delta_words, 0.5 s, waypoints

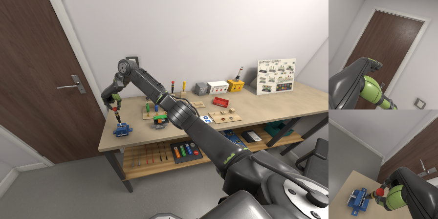R -256 351 445, -1 100 0, -100 -1 -8, 10, tips 17 29 125, 15 62 126, 7 45 69, -10 41 62, -21 41 56. L -409 54 156, 23 16 96, 87 40 -28, 96, tips 15 12 123, 21 -106 124, 4 -106 125, -13 -107 122, -28 -104 102. Base. Head -25 39. Camera 1388, 0 63 78, 100 0 0

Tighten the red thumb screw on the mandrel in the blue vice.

R near 1 close 2t484502500i516497500m500500500r500500500l500500499 L right 0 tipaway 0 B500500500
